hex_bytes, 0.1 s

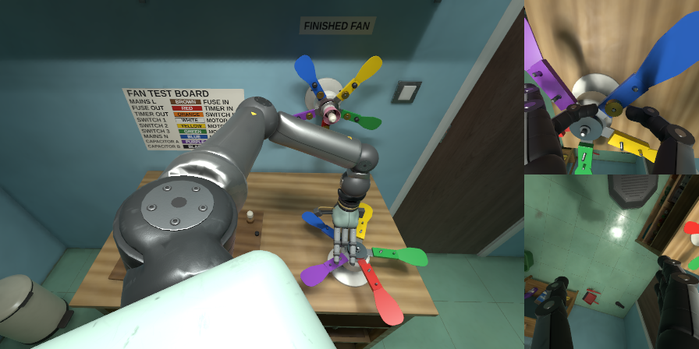R 538 335 -121, 0 100 0, -44 0 90, 126, tips 0 -75 145, 23 74 147, 0 74 147, -23 74 147. L 250 670 430, 0 100 -6, 8 6 100, 35, tips 0 28 129, 23 -101 131, 0 -25 131, -23 -103 129. Base. Head 64 42. Camera 788, 0 67 74, 100 0 0

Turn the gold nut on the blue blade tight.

8008008008008008000008008008008008008008008008008008008008018038057FE7E7648B6F800800800800800800800800800800800800800800800800800
